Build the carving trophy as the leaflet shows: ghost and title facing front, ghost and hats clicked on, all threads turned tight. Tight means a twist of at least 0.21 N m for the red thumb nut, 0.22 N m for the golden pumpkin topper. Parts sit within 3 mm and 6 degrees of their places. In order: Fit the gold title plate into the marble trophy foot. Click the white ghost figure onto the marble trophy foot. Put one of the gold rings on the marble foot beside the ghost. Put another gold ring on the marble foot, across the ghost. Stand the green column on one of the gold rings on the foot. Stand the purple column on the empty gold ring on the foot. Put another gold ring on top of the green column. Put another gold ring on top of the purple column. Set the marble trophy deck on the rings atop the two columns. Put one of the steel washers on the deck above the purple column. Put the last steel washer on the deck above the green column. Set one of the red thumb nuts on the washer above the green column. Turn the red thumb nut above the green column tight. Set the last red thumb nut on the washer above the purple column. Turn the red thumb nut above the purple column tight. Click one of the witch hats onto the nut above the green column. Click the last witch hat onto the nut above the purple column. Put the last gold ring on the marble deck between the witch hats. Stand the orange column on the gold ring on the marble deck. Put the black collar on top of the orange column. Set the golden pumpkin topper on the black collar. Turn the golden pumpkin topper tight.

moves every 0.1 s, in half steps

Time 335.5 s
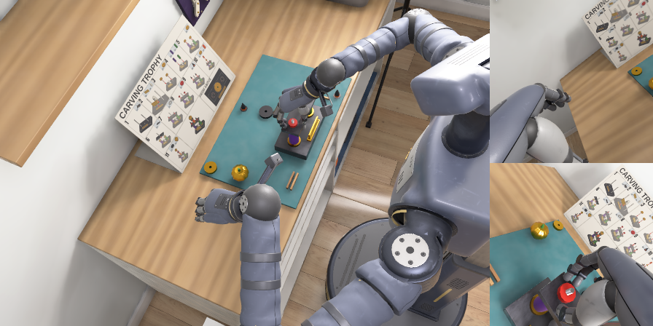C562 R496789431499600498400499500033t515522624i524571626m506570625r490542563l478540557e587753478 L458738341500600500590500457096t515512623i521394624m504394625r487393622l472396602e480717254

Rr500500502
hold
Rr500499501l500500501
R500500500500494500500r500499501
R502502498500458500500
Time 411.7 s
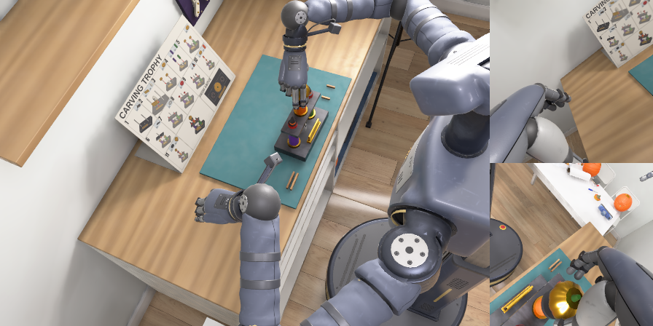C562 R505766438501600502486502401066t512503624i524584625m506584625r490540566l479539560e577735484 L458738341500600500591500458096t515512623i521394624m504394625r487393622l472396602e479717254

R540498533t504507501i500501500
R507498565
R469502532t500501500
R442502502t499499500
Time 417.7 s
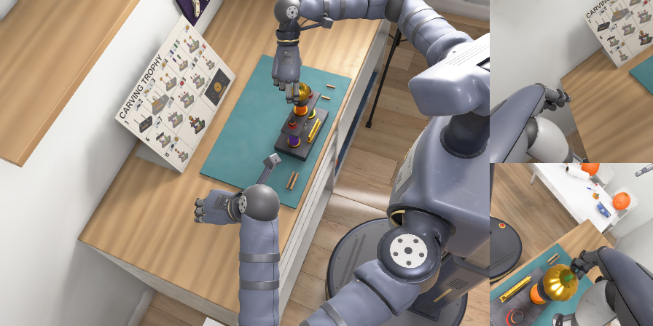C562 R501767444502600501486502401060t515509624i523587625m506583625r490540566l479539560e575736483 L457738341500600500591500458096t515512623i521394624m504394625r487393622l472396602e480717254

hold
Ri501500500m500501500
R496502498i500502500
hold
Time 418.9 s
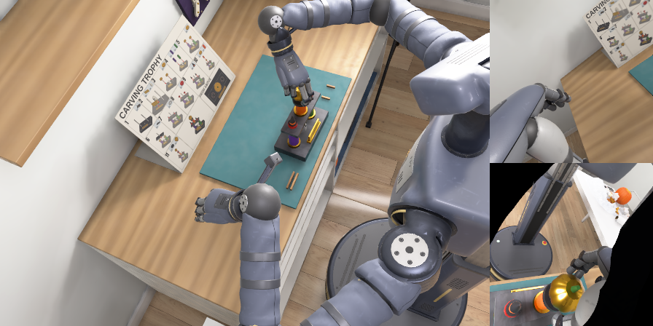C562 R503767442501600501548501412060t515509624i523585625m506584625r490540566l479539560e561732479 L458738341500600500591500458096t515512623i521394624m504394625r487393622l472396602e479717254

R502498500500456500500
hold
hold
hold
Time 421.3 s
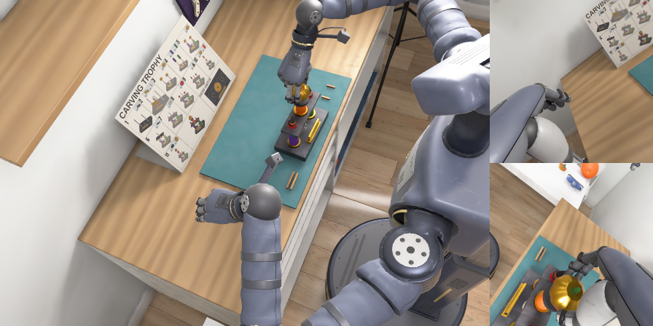C562 R503767442502600502446502416046t512516624i525577625m506578625r490541557l478542551e587725487 L458738341500600500591500458096t515512623i521394624m504394625r487393622l472396602e480717254

R498502500500566502500
R498500500502566502500e532482502
R498500502502566500500t509534491i497484497m499483495r499501499
R498500502500564500500t511535490i497483497
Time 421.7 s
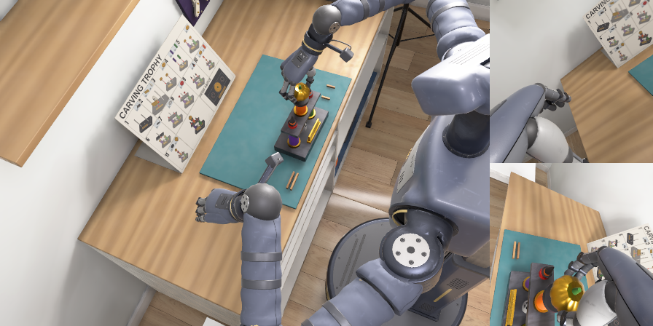C562 R503767442501600502414502450046t513516624i525577625m507578625r490542556l478542551e594722488 L458738341500600500591500458096t515512623i521394624m504394625r487393622l472396602e480717254

R498500502500550500500
R500500500500534500500
R500500498500526500500t505537489i497482496
R500500500502524500500
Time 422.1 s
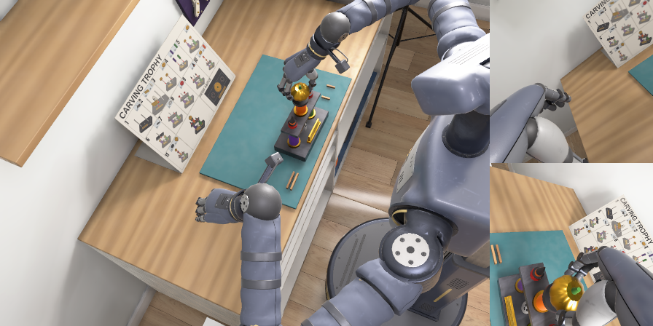C562 R503767442501600501403501476046t512516624i525577625m507577625r490543556l478542551e595722488 L458738341500600500591500458096t515512623i521394624m504394625r487393622l472396602e480717254

R500500502502524500500t510537489m499483495
R498500502500524500500
R498500504500524500500t515536490i497484497
R500500502500494500500
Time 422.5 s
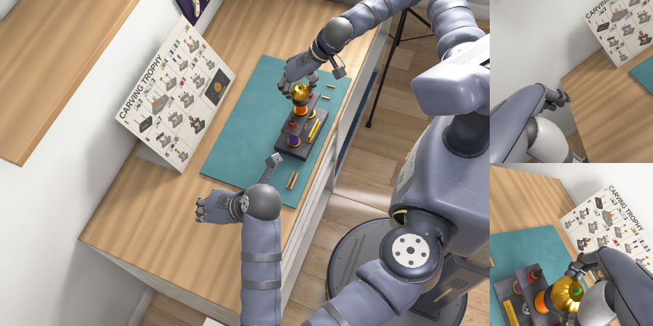C562 R503767441501600501400501490046t507516624i524576625m507578625r490543556l478542551e594723488 L458738341500600500591500458096t515512623i521394624m504394625r487393622l472396602e480717254

Rt519536490
hold
hold
hold
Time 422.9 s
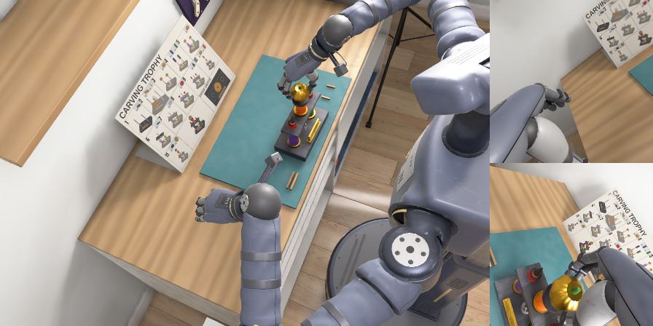C562 R503767442501600501402501483046t511516624i524577625m506578625r490543556l478542551e595722488 L458738341500600500591500458096t515512623i521394624m504394625r487393622l472396602e480717254

R500500498500492500500t516535490
R500500498500482500500t513527494i497488498m499488497
R500500498500486500500t504509499i499496499m500496499
Rt498500500i501500500m500501500
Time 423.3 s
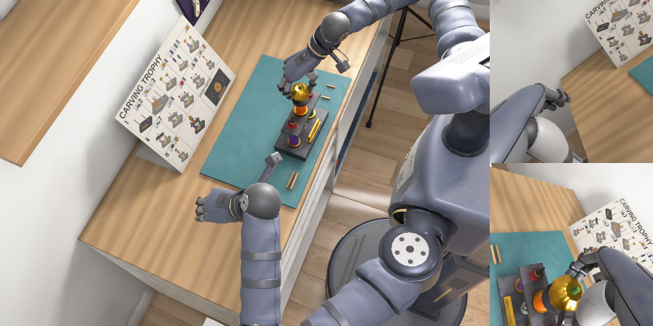C562 R503767442500600501404501473048t514515624i524578625m506578625r490543556l478542551e595722488 L458738341500600500591500458096t515512623i521394624m504394625r487393622l472396602e480717254

Rt497498500i501502500m501503500
Rt498497500i500503500m500504500
Rt499497499i500504500m500504500
Rt502492499i500507500m500507500r500500503l501498503
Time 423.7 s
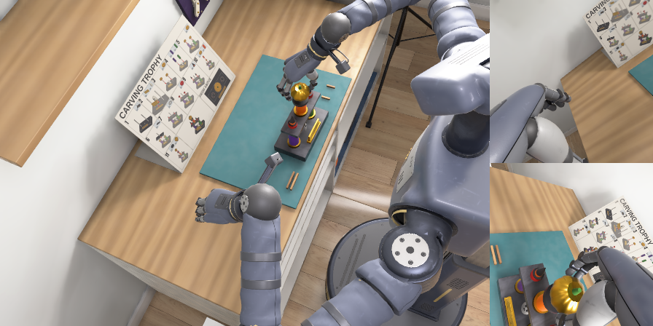C562 R503767441501600501404501474056t511511624i524581625m506582625r490543556l478542551e595722488 L458738341500600500591500458096t515512623i521394624m504394625r487393622l472396602e480717254

Rt503495500i500504500m500503500r500499504l500499503
Rt503498501m500502500r500498507l501498506
R500500500r500499504l500499504
Rt501502500r500500504l500500503
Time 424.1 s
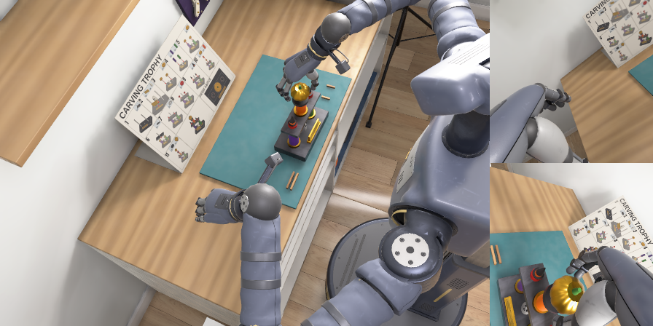C562 R503767441501600501404501474062t514507625i524585625m506585625r490541562l478540557e595722488 L458738341500600500591500458096t515512623i521394624m504394625r487393622l472396602e480717254

Rr500500502l500500502
Rr500500502
Rr500500502
Rr500500502l501500501
R500496500t501496500i500504500m500504500
R500474500t501488500i500513500m500512500r500499501
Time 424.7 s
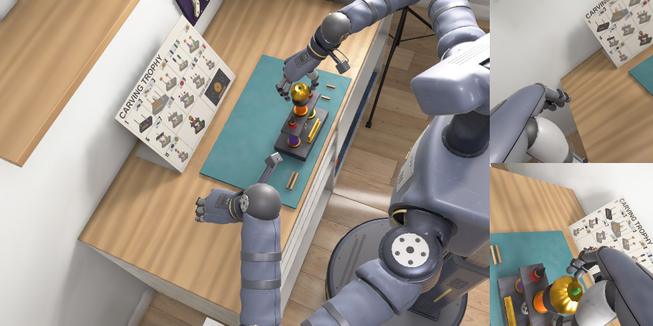C562 R503766441501600501403501474065t515507624i524587625m506587626r490541566l479540559e595722488 L458738341500600500591500458096t515512623i521394624m504394625r487393622l472396602e480717254

R504446502t500480499i500519499m500520500
R515424511500498500500i500516499m500517500
R530416524
R545418538
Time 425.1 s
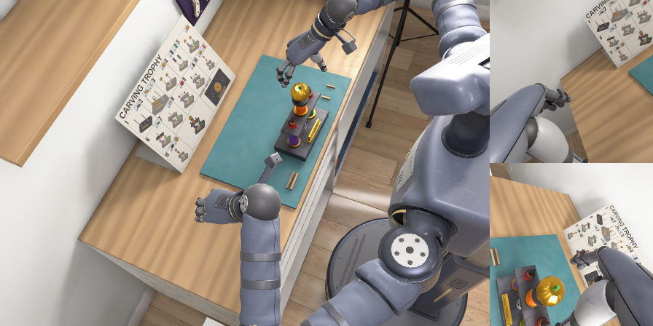C562 R507750445500600501404501473096t515488623i524606624m506606626r490540566l479540559e598718488 L458738341500600500591500458096t515512623i521394624m504394625r487393622l472396602e480717254

R553428542498498500500
R545448538
R530466526
R513482511
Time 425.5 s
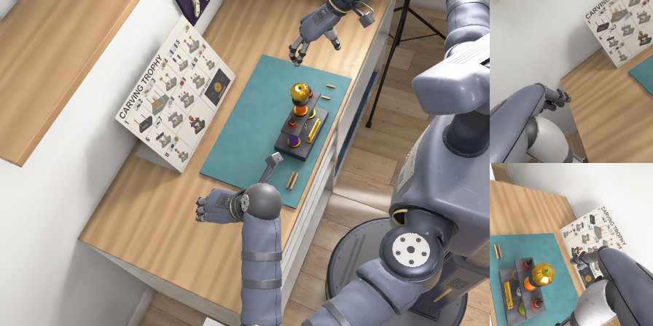C562 R516740452500600500404500472096t515488623i524605624m506606626r490540566l479540559e609714487 L458738341500600500591500458096t515512623i521394624m504394625r487393622l472396602e480717254

hold
hold
hold
hold
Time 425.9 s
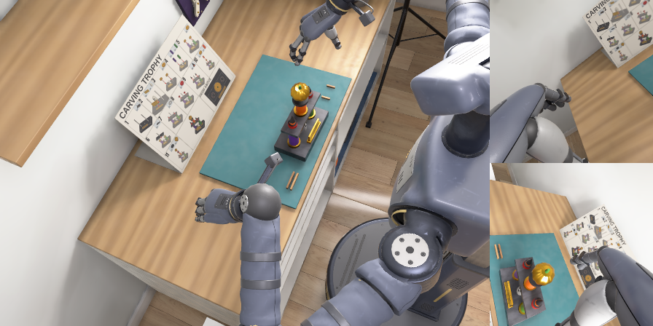C562 R516740452500600500404501472096t515488623i524605624m506606626r490540566l479540559e610714487 L458738341500600500591500458096t515512623i521394624m504394625r487393622l472396602e480717254

hold
R500500500
hold
hold
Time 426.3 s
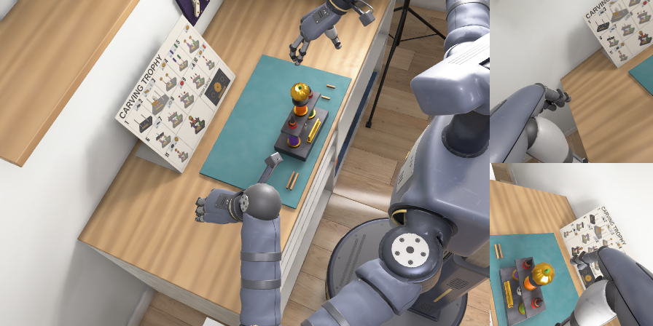C562 R516740452500600500404501472096t515488623i524605624m506606626r490540566l479540559e610714487 L458738341500600500591500458096t515512623i521394624m504394625r487393622l472396602e480717254

hold
hold
hold
hold
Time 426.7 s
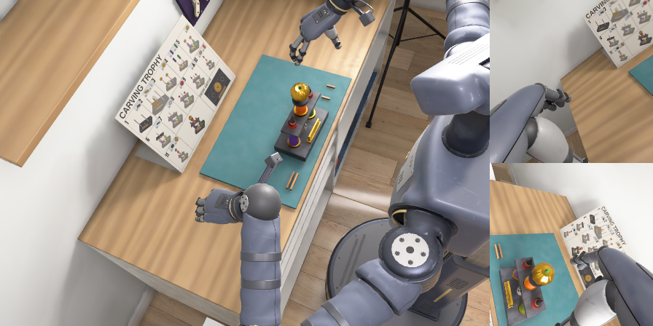C562 R516740452500600500404501472096t515488623i524605624m506606626r490540566l479540559e610714487 L458738341500600500591500458096t515512623i521394624m504394625r487393622l472396602e480717254

done
